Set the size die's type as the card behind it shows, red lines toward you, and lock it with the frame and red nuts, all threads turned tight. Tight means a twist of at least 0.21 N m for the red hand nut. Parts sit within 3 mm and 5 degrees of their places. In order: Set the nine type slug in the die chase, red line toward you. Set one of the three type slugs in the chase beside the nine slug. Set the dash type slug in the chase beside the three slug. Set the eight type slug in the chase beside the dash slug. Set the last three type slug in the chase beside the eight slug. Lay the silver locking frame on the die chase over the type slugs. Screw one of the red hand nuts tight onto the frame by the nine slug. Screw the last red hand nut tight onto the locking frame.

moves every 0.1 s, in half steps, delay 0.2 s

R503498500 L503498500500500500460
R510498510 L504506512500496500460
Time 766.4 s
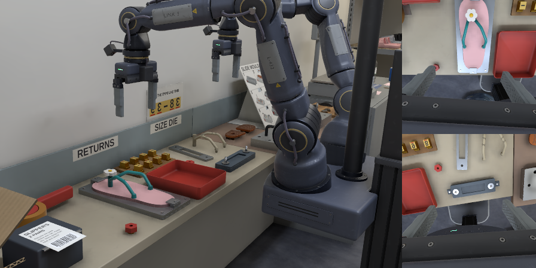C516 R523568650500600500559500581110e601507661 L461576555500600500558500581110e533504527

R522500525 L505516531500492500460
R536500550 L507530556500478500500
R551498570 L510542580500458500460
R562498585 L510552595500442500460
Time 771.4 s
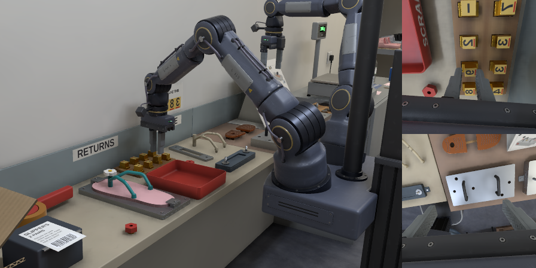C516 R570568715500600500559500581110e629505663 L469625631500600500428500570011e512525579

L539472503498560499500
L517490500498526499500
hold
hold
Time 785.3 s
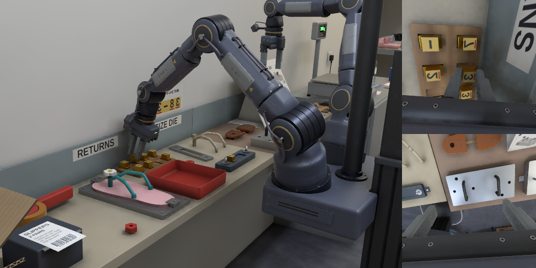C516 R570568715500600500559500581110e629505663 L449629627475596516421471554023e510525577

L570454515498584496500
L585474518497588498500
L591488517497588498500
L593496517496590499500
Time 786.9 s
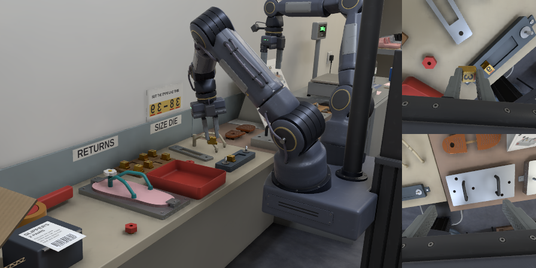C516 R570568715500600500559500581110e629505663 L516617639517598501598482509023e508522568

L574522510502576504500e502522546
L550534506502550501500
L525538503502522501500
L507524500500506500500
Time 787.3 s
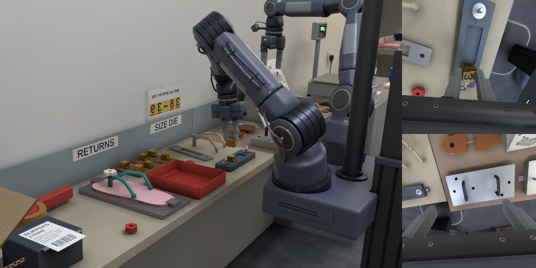C516 R570568715500600500559500581110e629505663 L532620642513599493587485454023e510525577

L501508498
hold
hold
L501504496497498490500
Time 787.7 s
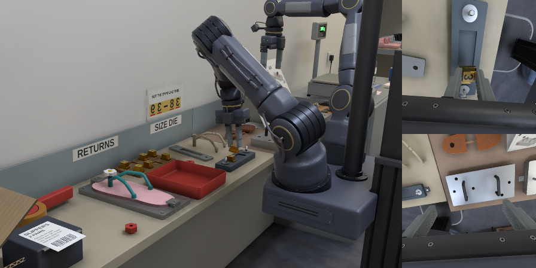C516 R570568715500600500559500581110e629505663 L534625642513599492585485449023e509528581

L499512494491498481500
L497518493
L498518496496500495500
L502514497
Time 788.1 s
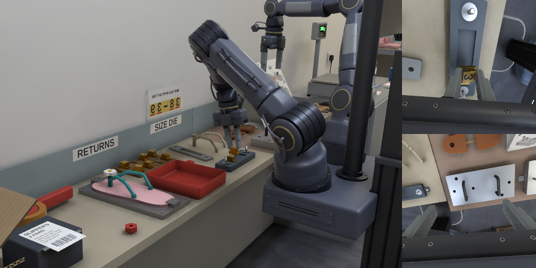C516 R570568715500600500559500581110e629505663 L533627642521597488584476451023e506532582

L501512498
L500510497
L498508496
L499506494
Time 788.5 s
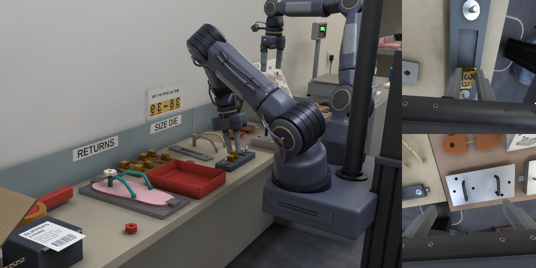C516 R570568715500600500559500581110e629504663 L533630642521597487583475451023e506534583

L499504494
L499504494
L499504494500500503500
L499504494507500515500
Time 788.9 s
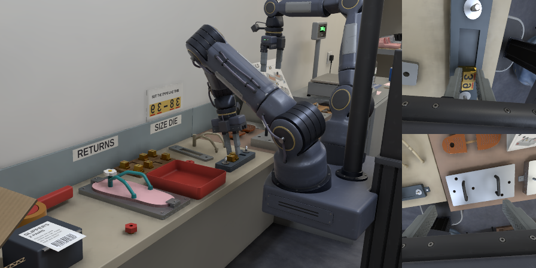C516 R570568715500600500559500581110e629505663 L533631642521597488583476451023e506534583

L498502496514500525500
L498498496517500529500
L499498494515500528500
L499498494507500517500
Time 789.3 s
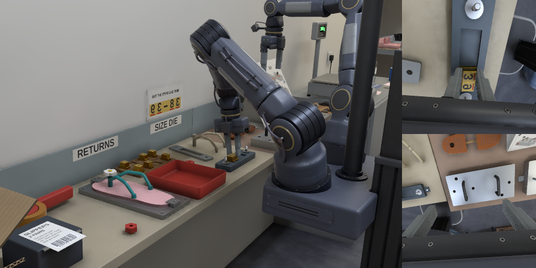C516 R570568715500600500559500581110e629504663 L533632642510599495585489449022e508531583

L498500496503500507500
L498500496
hold
L498500496499500502512
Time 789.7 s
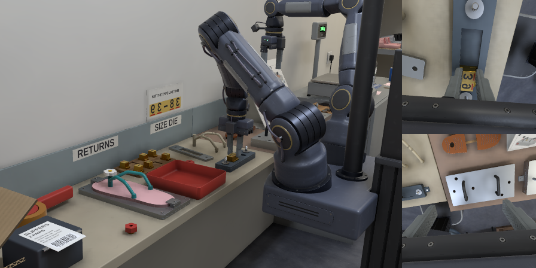C516 R570568715500600500559500581110e629505664 L533632641501600500586500449022e513525582

hold
hold
L498500496502500501500
hold
hold
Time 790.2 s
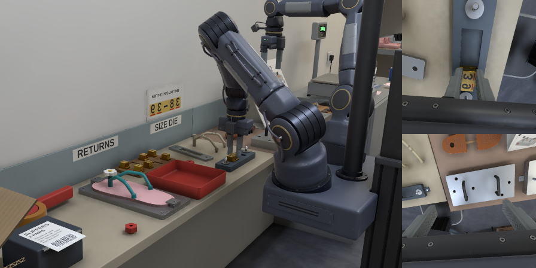C516 R570568715500600500559500581110e629505664 L533632641500600500586500449022e513525582

hold
hold
L501494498500500500506
L500474497500498500500
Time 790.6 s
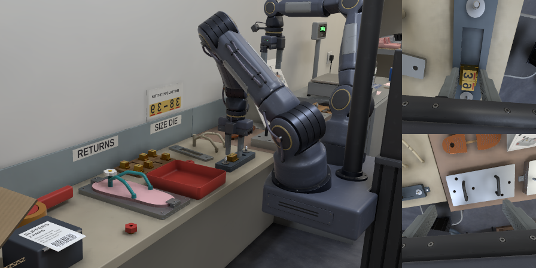C516 R570568715500600500559500581110e629505664 L533632641500600501586500449034e513525582

L493452495500492500500
L473444486500466500500
L453446477500438500500
L434464469500420500500
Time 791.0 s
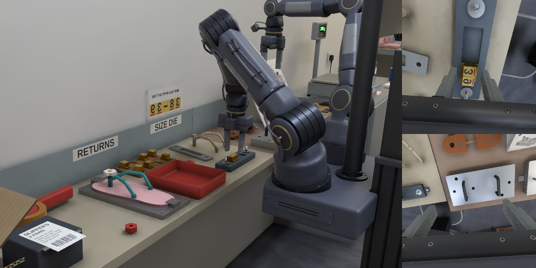C516 R570568715500600500559500581110e629505663 L532627641500600500587500451040e514523580

L428486467500416500500e495488465
L425498467500414500500
L424500466500412500500
L426498466500414500500
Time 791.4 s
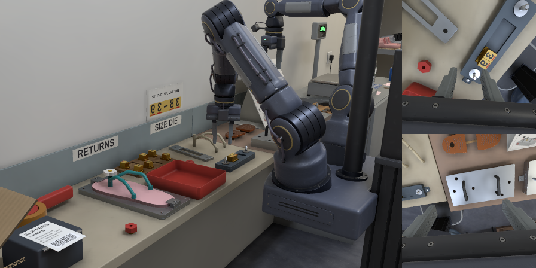C516 R570568715500600500559500581110e629504664 L518620635500600500600500508040e514517569

L425498467500414500500
L425498467500414500500
L426500466500414500500
L426500466500414500500
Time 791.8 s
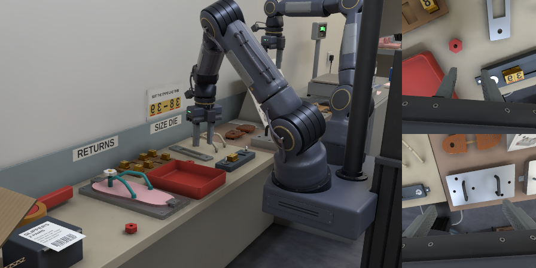C516 R570568715500600500559500581110e629504664 L504620629500600500580500560040e515516566

L426498466500414500500
L424498466499412502500
L425498467499414502500
L425500467500412500500
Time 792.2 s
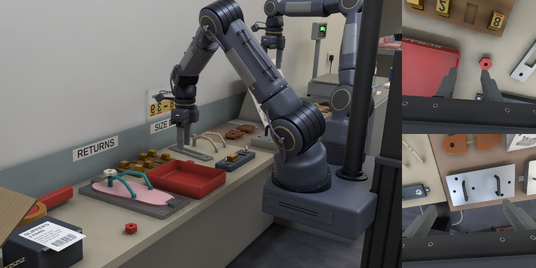C516 R570568715500600500559500581110e629504663 L486620622500600500522500597040e514516564

L425500464500412500500e484514499
L426500466500414500500
L424502466499414502500
L429512470500418503500
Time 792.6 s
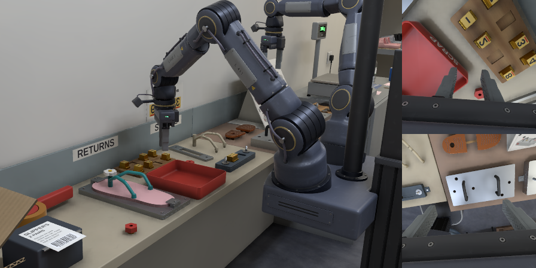C516 R570568715500600500559500581110e629505663 L470620615500600500460500592040e511518564

L437526471502424501500
L458538480500450500500
L481540489500478500500
L497526498
